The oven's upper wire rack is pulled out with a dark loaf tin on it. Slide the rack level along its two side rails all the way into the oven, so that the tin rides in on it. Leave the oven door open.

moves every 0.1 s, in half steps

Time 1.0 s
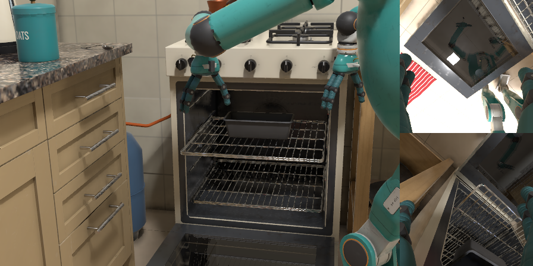C516 R606596648500600500415500448126t500425646i512574647m488574647e670516683 L501592634499600500585500552126t500575645i512426647m488426647e504535559

Lt500499500i500501500m500501500
R501492492500500497500 L506506501503496498500t500491500i500509500m500509500
R504478479502500493500 L517516502509490493500t500488500i500512500m500512500
R504462469501502489500 L528526503513486487500t500489500i500511500m500511500
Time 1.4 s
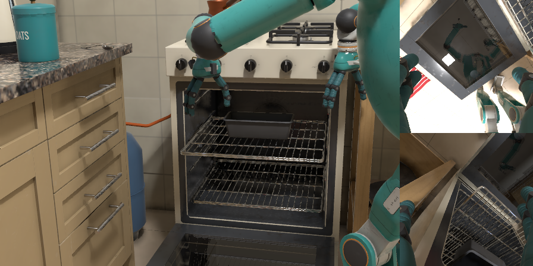C516 R607593645503600501415503448126t500425646i512574647m488574647e668515683 L503594634503600505582495556112t500565646i512436647m488436647e505537558

R501448463502502486500 L535534505518482484500t500492500i500511500m500511500
R501442466506502485500 L536536507519478482500t500493500i500511500m500511500
R500436472509502485500 L536536507519478482500t500494500i500511500m500511500
R496434482512504486500 L535534508520478484500t500494500i500511500m500511500
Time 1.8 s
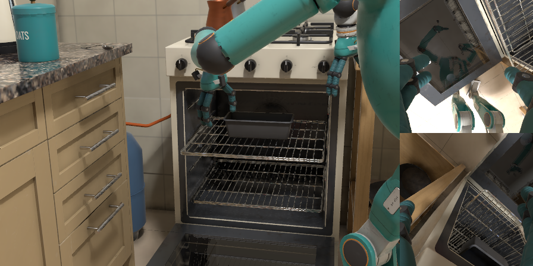C516 R608579639514599506414515450126t500425646i512574647m488574647e658509682 L511602637514597520571476566090t500556646i512449647m488449647e508544551

R494432492513504487500 L533534510520478484500t500494500i500511500m500511500
R491432505516504488500 L530532509518478484500t500493500i500511500m500511500
R488434514518504491500 L530530509518478484500t500492500i500511500m500511500
R488436520519504492500e467442490 L531530506518478484500t500491500i500512500m500512500
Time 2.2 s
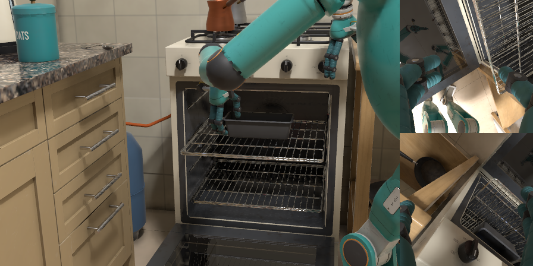C516 R606565640521596517415527456126t500425646i512574647m488574647e649500680 L518609639521591536555459573069t500548646i512462647m488462647e513552544

R488436520521502494500e467422488 L529530505519478485500t500491500i500512500m500512500
R487436516522502495500e467404480 L528528503520476484500t500491500i500512500m500512500
R489434509522502495500e466406473 L530530502520476484500t500490500i500513500m500513500
R493438501519502495500e469420471 L527526502517480486500t500488500i500513500m500513500
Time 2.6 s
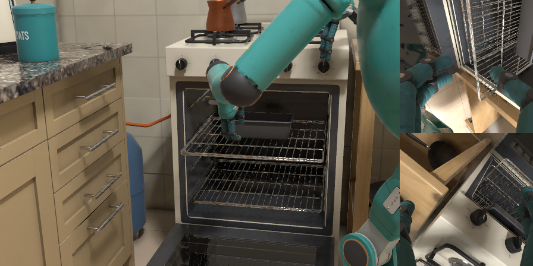C516 R603552643525592531415536461126t500425646i512574647m488574647e642481676 L524614640523583551539444573046t500538646i512475647m488475647e520560537

R497450492515502496500e474430470 L526526500514482489500t500488500i500506500m500506500
R498466491509502498500e480452475 L517514502509488493500t500487499i500505499m500505499
Re494478489 Lt500487499
Lt500497499i500505499m500505499
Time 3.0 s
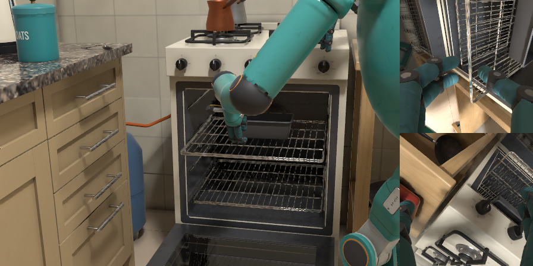C516 R603544642527589537415540465126t500425646i512574647m488574647e638470671 L528617641523578559529437572021t500521645i512483646m488483646e525564533

L500502500t500492497i500509498m500509498
L500504500500500500500t500499500i500501500m500501500
L500500500t500491498i500503499m500503499
R498502501e496512501 L500502500t500499501i500496501m500496501
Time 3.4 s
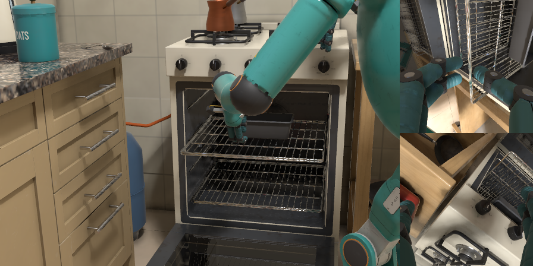C516 R603544642527589537415540465126t500425646i512574647m488574647e638470671 L528618641523578559529437572011t500516644i512487645m488487645e526564533

R498516501499500498500e496540514 L502518496t500498500i500501500m500501500e512526498
R500534500e490574523 L502538493499500498500t500502502i500497501m500497501e526554497
R500546500499500498500e490592526 L503550495t500501501e531570501
R500552500e487596523 L502552499e534574504
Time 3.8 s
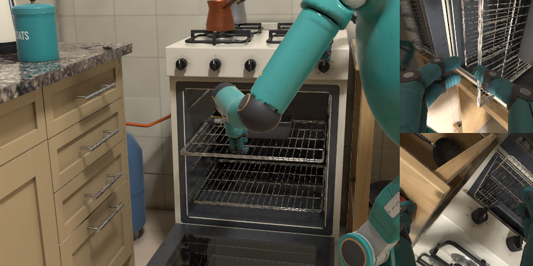C516 R603553642528589535416540464126t500425646i512574647m488574647e636484676 L529627639524578558528437573015t500517645i512485646m488485646e530574532

R500546500e488584517 L497544502e529568508
R500538500e490570513 L498536504e522560508
R500534500501500502500e490566510 L498532504e522558508
R500528500e492562509 L497526505501498502500e523558510
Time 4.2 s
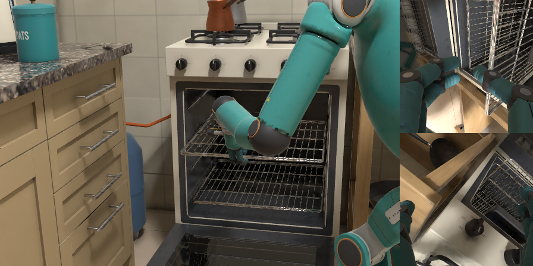C516 R603561642527589536415540464126t500425646i512574647m488574647e634501679 L528636640524578558528437572015t500517645i512485646m488485646e536588534

R500516500503500500500e492548506 L497512505e523550510
R500502500503500500500e494524502 L498500504501500502500e517528509
Le508506504
hold
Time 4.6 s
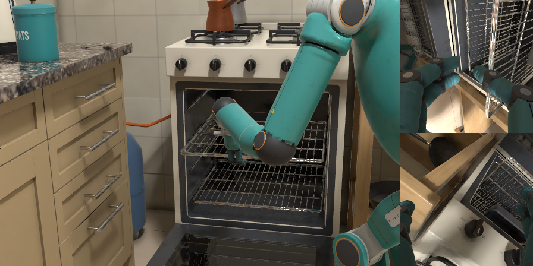C516 R603562642527589537415540465126t500425646i512574647m488574647e633507680 L528636641523577559529437572015t500517645i512485646m488485646e539594536

R500504500
hold
L502516503
L506540511502496499500
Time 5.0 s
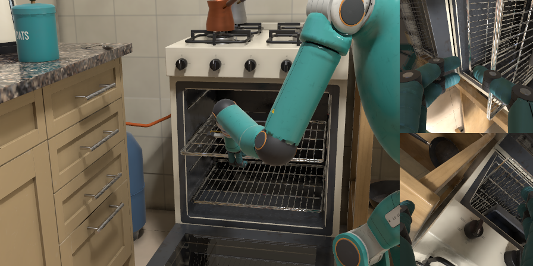C516 R603562642527589537415540465126t500425646i512574647m488574647e633508680 L528638641523577559528437572015t500517645i512485646m488485646e540594536

L511560520506494498500
L515570529506494498500
L517564540506492498500
L517550548506492498500
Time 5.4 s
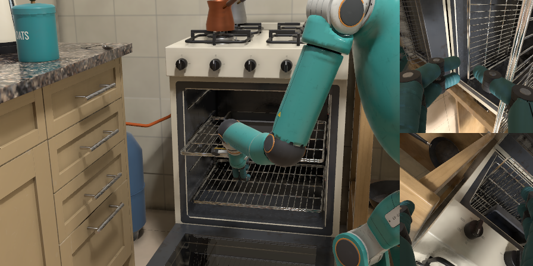C516 R603562642527589537415540465126t500425646i512574647m488574647e633508680 L531652649522574564523433570015t500517645i512485646m488485646e546597542

L516532549504494499500
L513516546
L512506541500498500500
L510502538
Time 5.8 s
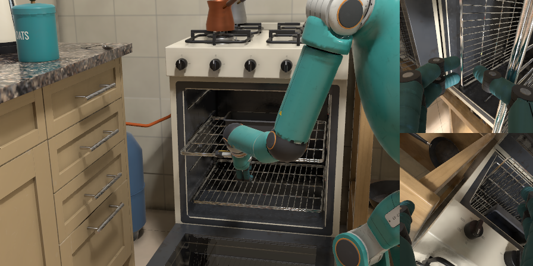C516 R603562642527589537415540465126t500425646i512574647m488574647e633508680 L534656659520573565521432570014t500516645i512485646m488485646e548598551

L511500543
L511498550
L515498557
L515500564
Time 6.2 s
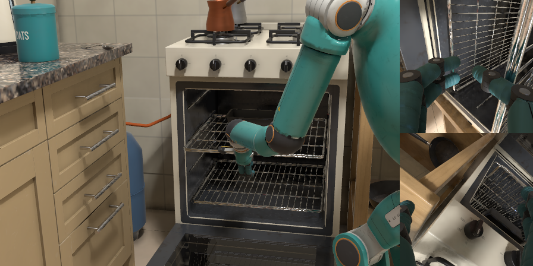C516 R603562642527589537415540465126t500425646i512574647m488574647e633508680 L536655668520573565521432570014t500516645i512485646m488485646e549596561

L517500566t500502501
L514500560500500500500
L514500553
L514500547
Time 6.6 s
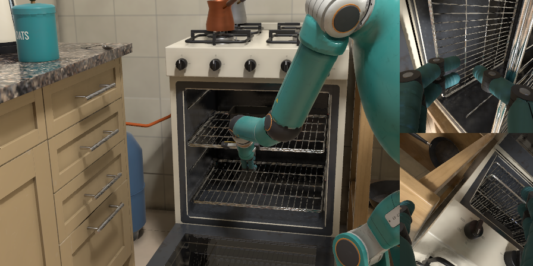C516 R603562642527589537415540465126t500425646i512574647m488574647e633508680 L539655683521573566521431570015t500517646i512485646m488485646e550592574

L512500541t500502500
L509500534
L507500528
L506500523
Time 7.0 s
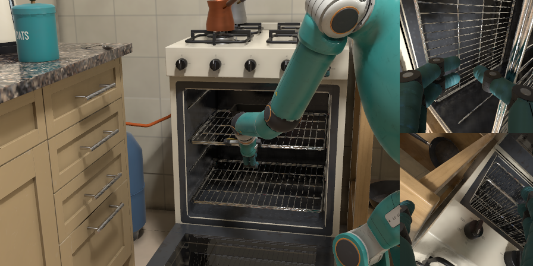C516 R603562642527589537415540465126t500425646i512574647m488574647e633508680 L541655690521573565521431570015t500517645i512485646m488485646e550589583

L505500519
L502500516
L503498513t500502501
L503498513t500504502
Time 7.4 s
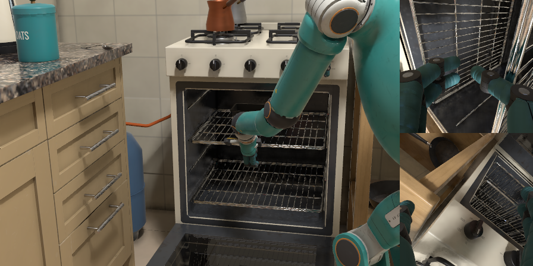C516 R603562642527589537415540465126t500425646i512574647m488574647e633508680 L541655691521572566521431569012t500513644i512485646m488485646e551587586

hold
Lt500507502
Lt500508502
L501500502t500509502
L498498484t500509503
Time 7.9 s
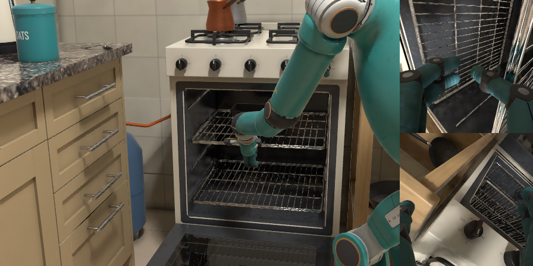C516 R603562642527589537415540465126t500425646i512574647m488574647e633508680 L541656691521572566521431569012t500514645i512485646m488485646e551587585

L490496462t500517502i500492500m500492500
L483498437t500520500i500483500m500483500e488530430
L478494421t500520498i500477500m500477500
L476486409t500520498i500473500m500473500
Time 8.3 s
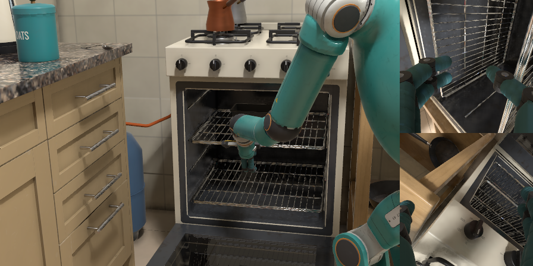C516 R603562642527589537415540465126t500425646i512574647m488574647e633508680 L538654679520573565521432570049t500537646i512470647m488470647e549593572

L475476405t500522499i500472500m500472500
L475470405t500523500i500475500m500475500
L480470417t500526500i500477500m500477500
L484472431t500515500
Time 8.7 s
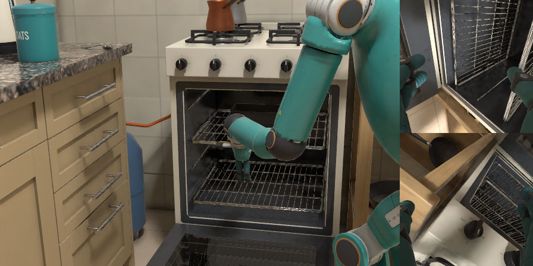C516 R603562642527589537415540465126t500425646i512574647m488574647e633508680 L534648659520573565521432570109t500565646i512438647m488438647e548598551

L489480457t500509500i500490500m500490500
L495492481t500503499i500493499m500493499
Lt500503499
hold
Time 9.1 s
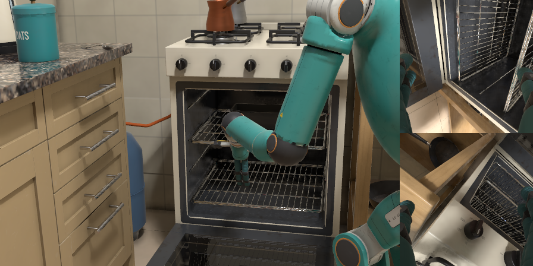C516 R603562642527589537415540465126t500425646i512574647m488574647e633508680 L532646653520573565521432570126t500574645i512427647m488427647e548598545

Lt500501500
hold
hold
hold
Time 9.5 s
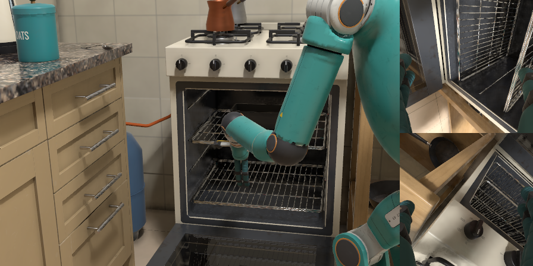C516 R603562642527589537415540465126t500425646i512574647m488574647e633508680 L532646653521573565521431570126t500575645i512426646m488426646e548598545

hold
hold
hold
hold
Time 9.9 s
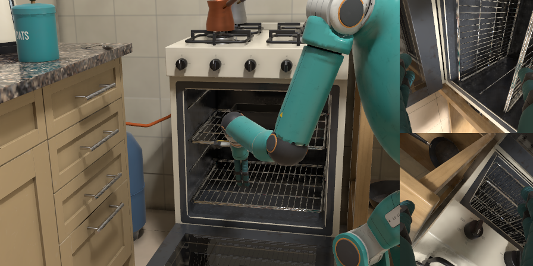C516 R603562642527589537415540465126t500425646i512574647m488574647e633508680 L532646653521573565521431570126t500575645i512426646m488426646e547598545

done
